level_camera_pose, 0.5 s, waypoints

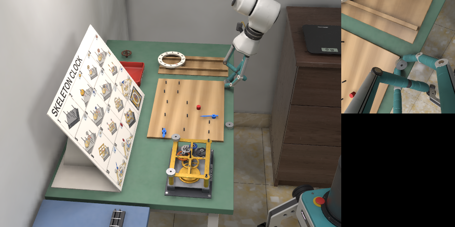R 171 928 1267, -34 93 9, 90 36 -24, 47, tips 0 53 154, 15 9 200, -16 8 200. Base. Camera 946, -1 65 76, 100 2 0
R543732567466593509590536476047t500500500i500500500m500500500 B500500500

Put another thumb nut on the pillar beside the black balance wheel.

R541726566474596508593527476032i490499497m509498497
